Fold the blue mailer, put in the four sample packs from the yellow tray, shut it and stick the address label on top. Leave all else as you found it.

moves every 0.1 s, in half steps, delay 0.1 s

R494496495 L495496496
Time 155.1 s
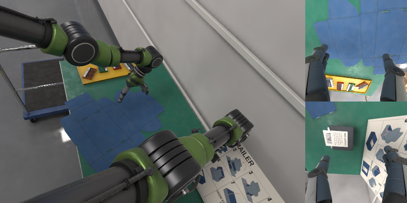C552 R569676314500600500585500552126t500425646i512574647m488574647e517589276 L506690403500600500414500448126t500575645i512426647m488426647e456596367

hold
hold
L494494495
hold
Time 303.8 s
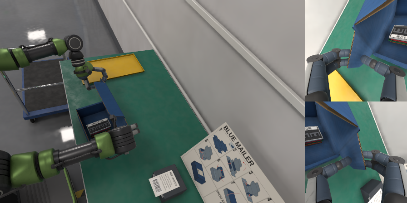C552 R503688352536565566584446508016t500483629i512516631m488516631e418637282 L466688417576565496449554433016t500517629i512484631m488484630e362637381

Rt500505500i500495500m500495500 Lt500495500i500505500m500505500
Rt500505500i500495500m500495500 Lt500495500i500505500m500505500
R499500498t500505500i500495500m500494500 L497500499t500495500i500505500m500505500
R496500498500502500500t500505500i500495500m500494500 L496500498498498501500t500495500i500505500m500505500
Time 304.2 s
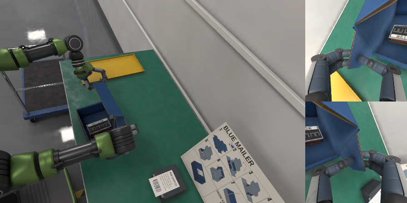C552 R502689352536565567584446508005t500489630i512511632m488511632e418637282 L466689417576565496449554433005t500511630i512489631m488489631e362637381

R489500495497518509500t500501499i500499499m500499499 L491500494494482509500t500499499i500501499m500501499
R481500493492534520500t500504497i500496497m500497497 L485500488486466519500t500497497i500503498m500503498
R476500492490548531500t500507494i500494495m500495495 L480500482480452523500t500494495i500505496m500505496
R472498495490552536500t500508495m500493496 L481498479474448525500t500492495i500506497m500507496
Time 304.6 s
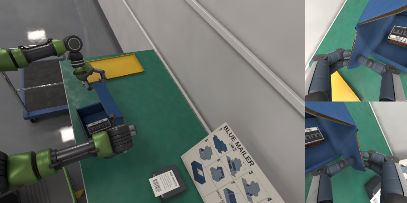C552 R500689351539572557590456494002t500490628i512509630m488510631e416637282 L464689415569572504458544421003t500510628i512491630m488489630e361637380

R471498496494554538500i500495498m500493496 L482498476470446523500t500493496
R468498500499554537500 L482498474469446521500
R468498502503554537500t500506497 L485498471466446518500
R468498507507554536500m500492496 L489498469466446514500m500508496
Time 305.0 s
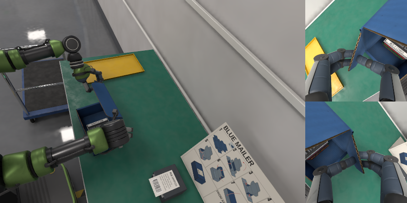C552 R496689350539581544591475467000t500493628i512508629m488510630e413637281 L461689412557581510480525405000t500507627i512492629m488490630e359637378

R471496510512556535500 L494496470464444507500t500495498
R470498513516556535500i500496498 L496498469462444504500m500507497
R471498515520556533500m500494497 L499498470461444500500
R474498518523554530500m500494498 L501498470462446497500
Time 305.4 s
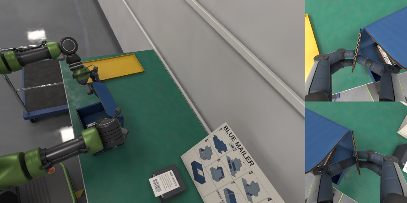C552 R491689352535585539579495439000t500492628i512508630m488508629e409638279 L460689407552585509511504401000t500507628i512492629m488491629e356638376

R476498518526554528500 L503498469463446491500
R479498522528554524500 L506498469465446488500
R481498522532556522500 L510498472467444484500
R484498523533552516500 L512498475469448482500
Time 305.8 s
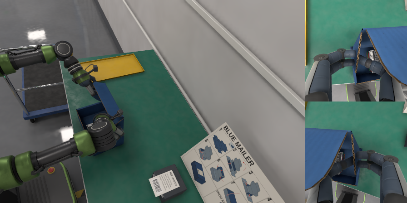C552 R488689355536584541556516419000t500491629i512508630m488508630e404638276 L462689402554584509540484410000t500508629i512492630m488491629e350638373

R487498516525538512500 L508498483477462484500
R492498510515522504500
Rt500507495i500495498m500495498
Lt500493495i500505498
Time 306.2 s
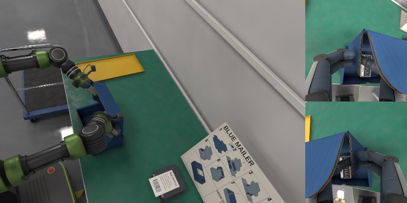C552 R487689357538582543544525414001t500491629i512508630m488508630e400637274 L463689401557581510550475417001t500509630i512491630m488491629e346637371

hold
hold
hold
R482506491510498483500 L484506491509502484500
R465516485518498466500 L472516483518504469500
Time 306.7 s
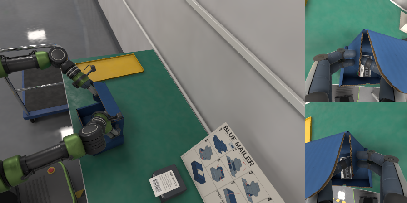C552 R487689357541579545545525414001t500491629i512509630m488508630e399637273 L462689401560579511548475416001t500509630i512491630m488491629e345637370

R453524477525498454500 L457524476526504456500t500493494m500505498
R450530473526498449500 L454530475528504449500
R454536475527496448500 L455534477528504449500
R460540476527496448500t500508494 L460540481528504449500
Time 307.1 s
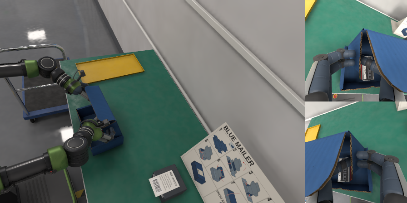C552 R480693353559558556553524419001t500491629i512509630m488509630e388635267 L456694397579558519540476411001t500509629i512491630m488491629e334636364

R464544479527496448500 L463544481530504451500
R467548479526496446500 L467546484531504450500
R470550481526496446500 L468548485531504450500
R474552484526496446500 L472550487531502450500
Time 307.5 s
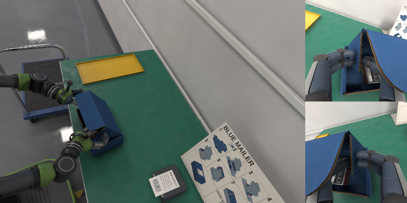C552 R475700350571531564561519423001t500491629i512509630m488509630e386635266 L451700395592531525532481407001t500509629i512491630m488491629e333635363

R478554486525498447500 L478552489531502450500
R482552488523498448500 L482550491530502451500
R489538491517500462500 L488534496522502465500
R494520495509500477500 L493518497513500479500
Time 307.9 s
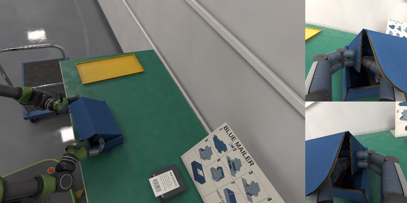C552 R473707349574506567566513426001t500491629i512509630m488509630e397637272 L448707394596506527527487405001t500509629i512491629m488491629e344637369

L497504499
hold
hold
hold
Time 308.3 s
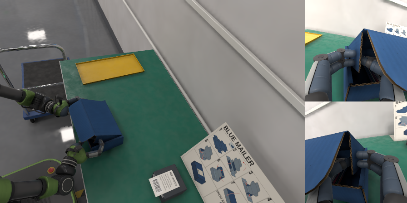C552 R473707349575503566566511425001t500491629i512508630m488509630e400637274 L448708394596502527527489404001t500509629i512491630m488491629e347637371

R496500498502498499500t500504497i500498499m500498499 L499498498500504500500t500496497i500502499m500502499
R496500498502496499500t500499500i500499500m500499500 L498498497t500499500i500501500m500501500
R493500497502494499500t500498500i500501500m500501500 L495498496500506500500t500502500i500499500m500499500
R488498493499490498500t500497500i500503500m500503500 L489496495500508500500t500503500i500497500m500497500
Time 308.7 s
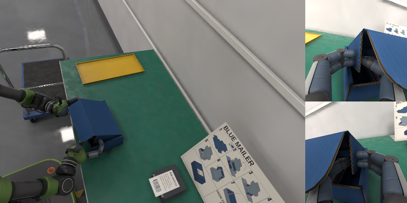C552 R472707348573502568567512427003t500489630i512509630m488510630e400637274 L448707394597502525525489404003t500510630i512490630m488490629e347637371

R474492476498480501500t500496500i500505500m500504500 L467492491498520501500t500504499i500496500m500496500
R465482459496468505500t500492500i500508500m500508500 L447484490498532504500t500508500i500492500m500492500
R475472442492460513500t500491500i500509500m500509500 L438472508493542514500t500516500i500484500m500484501
R496464433485456520500m500507500 L439464532492544524500m500486501
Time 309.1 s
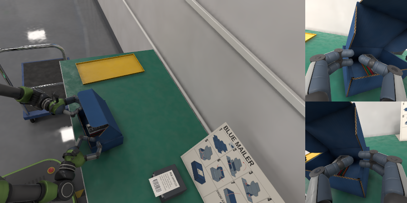C552 R468704342561506579578513439020t500481630i512517630m488518630e395637274 L440704393600506508509487401025t500522629i512480630m488479630e345637367

R517458426478456525500 L446460556489544534500t500510500i500490501
R529460425475458527500t500499500 L452456564491542540500
R525470444480470521500 L466438550499532549500
R516484467487484513500 L482416527511522555500
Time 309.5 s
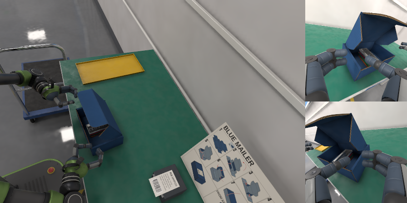C552 R471700333542522588587517454024t500479630i512520630m488520630e395637278 L434698401596524488492483402038t500528629i512473631m488473630e347637364

L495396506523512559500
L499386496530510559500
L510390486539512554500
L521402478544516547500
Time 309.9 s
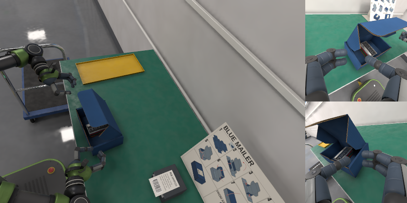C552 R471699331539525588588518456024t500479630i512520630m488520630e395637278 L433683401582556487488495401038t500528629i512473631m488473630e340635357

L540426466549524537500
L556446455553534529500
L567464445556540522500
L571474437558544518500
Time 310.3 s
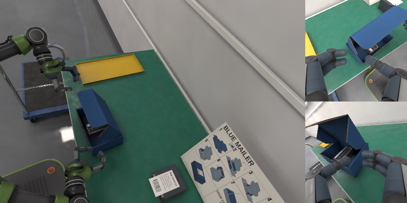C552 R471699331540525588588518456024t500479630i512520630m488520630e396637278 L442673393566575496468523408038t500528629i512473631m488473630e339636364

L572478435559542516500
L572480435562542516500
L573480433564540517500
L572480432566536518500
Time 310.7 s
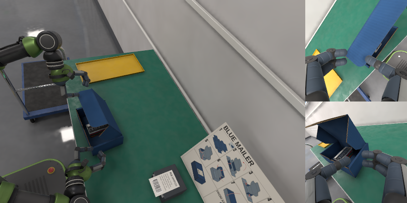C552 R471699331540525588588518456024t500479630i512520630m488520630e395637278 L452670385560580506448545427038t500528629i512473631m488473630e347638372

L572482432568534519500
L569482434568530519500
L551484451552522513500
L529488471532512508500
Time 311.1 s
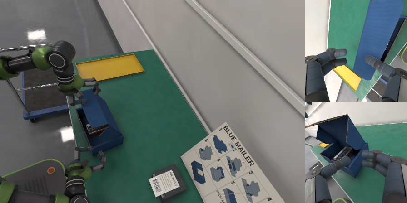C552 R472699331540525588588518456024t500479630i512520630m488520630e395637278 L464668375555580526432560458038t500528629i512473631m488473630e362637373

hold
L499498498
hold
hold
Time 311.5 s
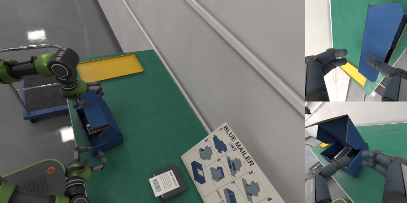C552 R471699331540525588588518456024t500479630i512520630m488520630e395637278 L465667373554579530431562463038t500528629i512473631m488473630e365637372

hold
hold
L497524502
L495546503
L488566501496500505500
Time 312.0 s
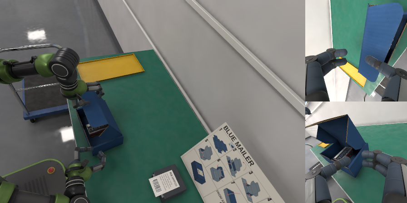C552 R472699331540525588588518456024t500479630i512520630m488520630e395637278 L465670374554579530431561462038t500528629i512473631m488473630e364637373

L482568495494500509500
L476568490493500512500
L472570487493500512500
L471572486493500512500t500502501
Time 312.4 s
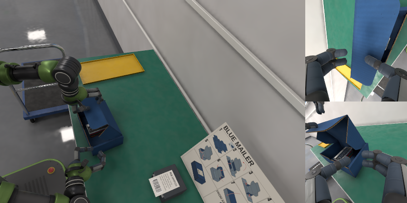C552 R471699331540525588588518456024t500479630i512520630m488520630e395637278 L462680373550582528428557461037t500527629i512473631m488473630e362637373

L472572487492500513500
L479572490490500514500
L487576495491500516500i500499501
L494568499m500499501
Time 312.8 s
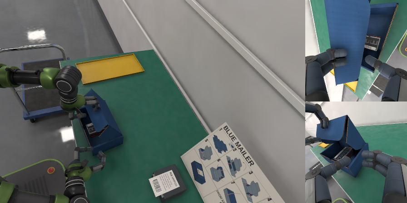C552 R471699331540525588588518456024t500479630i512520630m488520630e396637278 L458693370544587524424550458039t500529630i512473630m488473630e361637373

L498556501498500504500m500500501
L498544501502500496500m500500501
L497538499505500489500
L492536496507500486500
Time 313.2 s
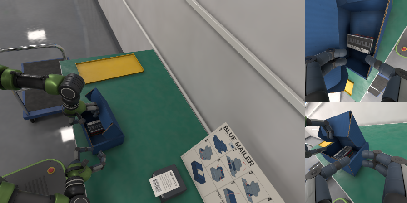C552 R472699331540525588588518456024t500479630i512520630m488520630e396637278 L458700370543587524424549458040t500529630i512472630m488472631e361637373

L488534493509500484500
L484530491509500484500
L482528491509500484500
L486518493505500487500
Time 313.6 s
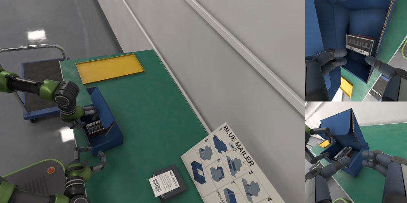C552 R471699331540525588588518456024t500479630i512520630m488520630e396637278 L456706369551581528429559461040t500529630i512472631m488472631e356638373

hold
hold
L497500499
hold
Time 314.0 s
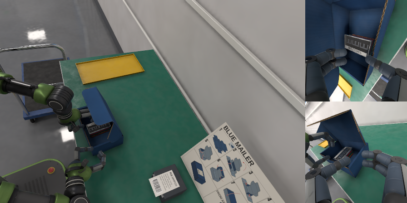C552 R471699331540525588588518456024t500479630i512520630m488520630e396637278 L455707369554579529431561462040t500529630i512472631m488472631e353638374

hold
L497500499499500503500m500499500
L493498497495500511500t500502500i500498500m500498500
L488496493489502522500
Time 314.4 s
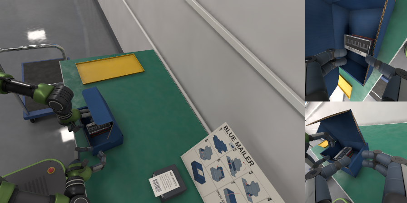C552 R472699331540525588588518456024t500479630i512520630m488520630e396637278 L455708369553579529431561462040t500529630i512472631m488472631e354638373

L484494491482502531500
L484496491480502535500
L483500490480500535500
L481506489480500535500
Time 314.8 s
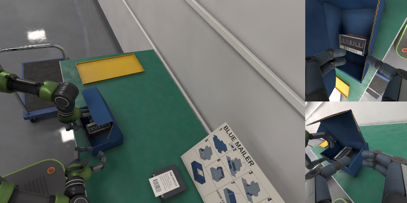C552 R472699331540525588588518456024t500479630i512520630m488520630e396637278 L452707367538590520420543457043t500531630i512471631m488471631e360637373

L478518489484500533500
L477526487485500527500
L482530491491500518500
L486530493
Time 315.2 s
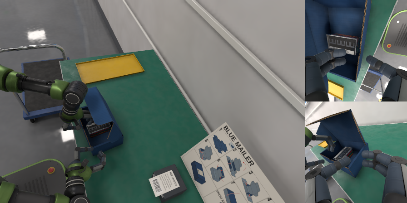C552 R472699331540525588588518456024t500479630i512520630m488520630e395637278 L449711365524596513415527454043t500531630i512470631m488471631e366637373

L491528497
L493526497
hold
L497504499501500497500
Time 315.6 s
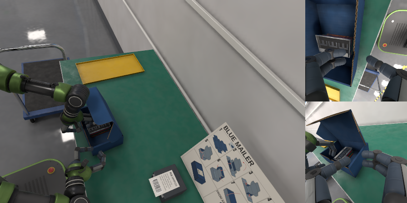C552 R471699331540525588588518456024t500479630i512520630m488520630e395637278 L447715365521597512414524454043t500531630i512470631m488471631e367636373

L498474501505500489500
L498444501509500482500
L500420500514500474500
L498416501515500473500
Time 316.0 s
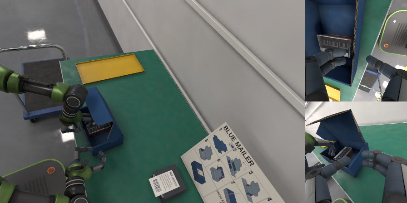C552 R472699331539525588588518456024t500479630i512520630m488520630e395637278 L448709365529595515417532455043t500531630i512470631m488471631e362637373

L498436501511500478500
hold
hold
hold
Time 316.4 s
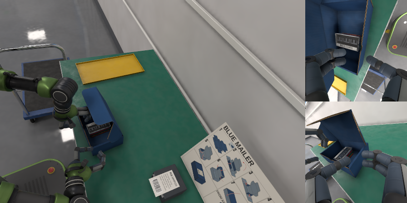C552 R471699331540525588588518456024t500479630i512520630m488520630e396637278 L448701365538591520420542457043t500531630i512470631m488471631e356638373

hold
hold
hold
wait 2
R502490503488496501500t500494500i500506500m500506500 L464498517497496499500t500498499i500501499m500501499
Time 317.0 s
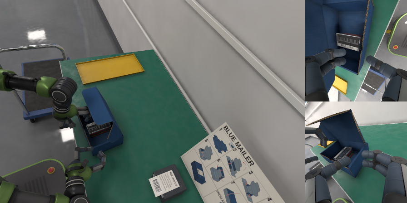C552 R471699331540525588588518456024t500479630i512520630m488520630e396637278 L448701365538591520420542457043t500531630i512470631m488471631e356638373

R507482507477494501500 L433496536491490497500t500495498i500503499m500503499
R510474510468494500500 L420492557481478493500t500498500i500501500m500501500
R509472513467496498500 L433488569471468489500t500496498i500503499m500504499
R510470515468496495500 L454486575463460484500t500500501i500501500m500501500
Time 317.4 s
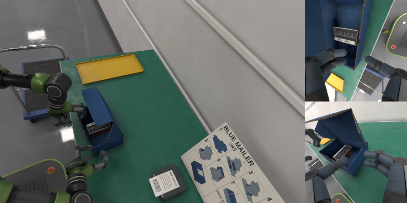C552 R473696332537538585589512456036t500473630i512526631m488526630e392637278 L438700372538591515426540446038t500528629i512472630m488472630e344637374

R512472514468498495500 L467486576462456483500t500496499i500503499m500503499
R513472513469498494500 L474484576462454483500t500500501i500500501m500500501
R512474511470502491500 L476484575460454484500t500501501i500501501
R511474512472502490500 L476486575460454484500i500500501
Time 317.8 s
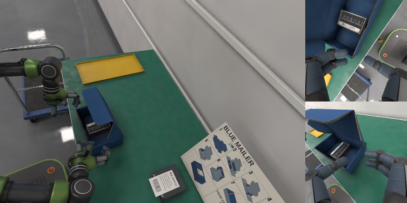C552 R475693334537550579590503456036t500473630i512526631m488526630e389636276 L434698383543590506443533425035t500526629i512474630m488474630e337636369

R511474512471504489500 L476484575460456481500
R512472514472506487500 L480482574464456479500
R509474513474508486500 L491476572469454475500
R509474513474510484500 L515464562483456468500
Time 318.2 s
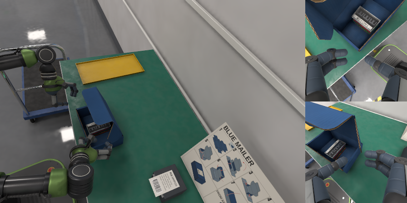C552 R477688337543560567588489454036t500473630i512526631m488526630e386635273 L431695396553585498470517406037t500527630i512474631m488474631e338636363

R509474513476512482500 L541452550497460461500
R511474512478516481500 L564444537514464457500
R508476512479516480500 L571442527521468457500
R506482508487514485500 L554456516519478468500
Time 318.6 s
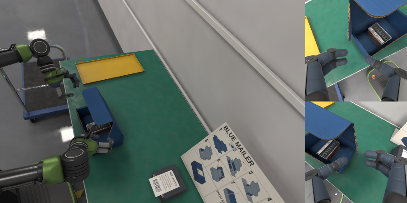C552 R479685338554564555582474450036t500473630i512526631m488526630e383634269 L440687404569571512495522403037t500527630i512474631m488474631e335635360

R503488505493508490500 L531472506
L510488500506494491500
L502496499502498496500
hold
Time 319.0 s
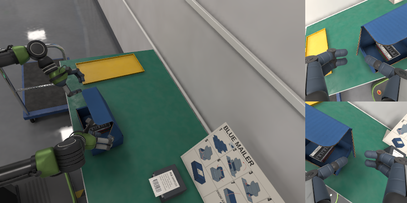C552 R480683339558563551579469448036t500473630i512526631m488526630e383634267 L444683405574564520502527404037t500527630i512474631m488474631e333635359

hold
R516524520500498500500t500504500i500496500m500496500 L530524501504504499500t500496500i500504500m500505500
R532546541499498498500t500505500i500495500m500495500 L557546505507506500500t500495500i500505500
R538554549t500505500i500495500 L567554506t500495500i500505500m500505500
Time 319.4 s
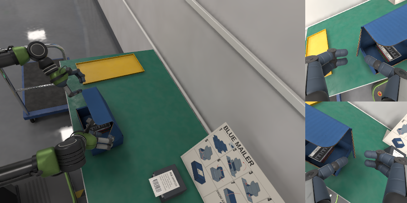C552 R482686341558563551580469448031t500476630i512523630m488523630e386635268 L447686405575563520501529404031t500525630i512476631m488477631e335635362

R532544541t500505500i500495500m500495500 L554544505t500495500i500505500m500505500
R517526525t500505500i500495500m500495500 L530526501t500495500i500505500m500505500
Rt500505500i500495500 Lt500495500i500505500m500505500
R498502501t500505500i500495500m500495500 L501502497t500495500i500505500m500505500
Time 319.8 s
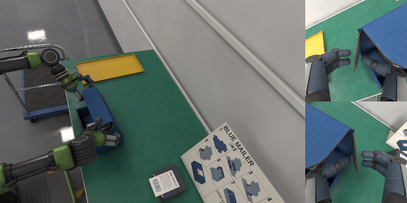C552 R486692347558563551580468449018t500482630i512517630m488518630e392636270 L454692406575563520500531405018t500518629i512483631m488483631e340637366

Rt500505500i500495500m500495500 Lt500495500i500505500m500505500
Rt500505500i500495500 Lt500495500i500505500m500505500
Rt500505500i500495500m500495500 Lt500495500i500505500m500505500
R500500500t500505500i500495500m500495500 Lt500495500i500505500m500505500
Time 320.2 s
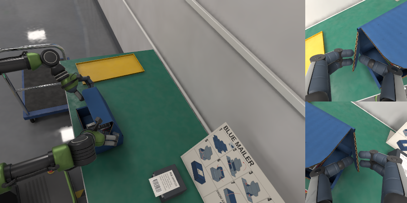C552 R486692347558563551580468449008t500487630i512512631m488513630e392636270 L454692406575563520500531405008t500513629i512488631m488488631e340637366

R498500501499502503500t500505500i500495500 L500500500498498501500t500495500i500505500m500505500
R496498505505512518500t500505500i500495500m500495500 L504498495483488504500t500495500i500505500m500505500
R495494513511524534500t500505500i500495500m500495500 L508494490466476511500t500495500i500505500m500505500
R493492519517534546500t500501499i500499499m500499500 L513492484453466513500t500499499i500501499m500502499
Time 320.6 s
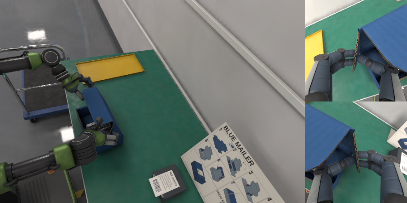C552 R486692347556566550579475444000t500492630i512508631m488509631e393636271 L455692405572566520504524403000t500508630i512492631m488492632e341637367

R495492525519540550500t500503497i500497498m500498498 L518492483447462511500t500496496i500503497m500504496
R491494526527544547500t500506494i500495496m500496496 L518494480448458502500t500493494i500505496m500506495
R488496525532546541500t500508494i500494496m500495496 L516494477449456493500t500492494
R484496526539548532500m500495498 L513496472453452484500m500506497
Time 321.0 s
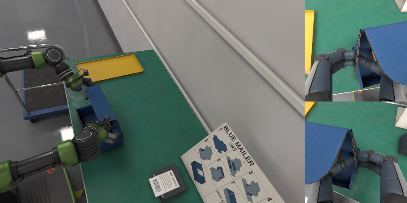C552 R485691352549574547566504425000t500492629i512508630m488509629e394637271 L458691403566574515526496404000t500508629i512492630m488492630e342637368

R482498524540546524500 L511498473458454480500
R487498516532534515500 L507498481472466483500i500506497
R494500509 L502498489
L501498494494494495500
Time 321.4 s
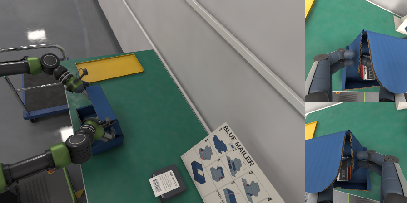C552 R483691355551570549547525415000t500492630i512509630m488509630e391636268 L459691399569571516545476414000t500509630i512492630m488491630e338636366

hold
hold
hold
R486510493509498484500 L484510491510502483500
R471520486516496470500 L469520482519502468500
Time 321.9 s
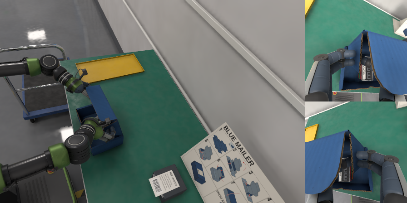C552 R483691355552570549547525415000t500491630i512509630m488509630e391636268 L459691399569570516545475414001t500509630i512491630m488491630e338636366

R461532478523494455500 L458532478526504456500
R460536476524494450500 L458536478529504454500
R464540479526494449500 L462540480531504453500
R468544481525496447500 L466544482531504453500
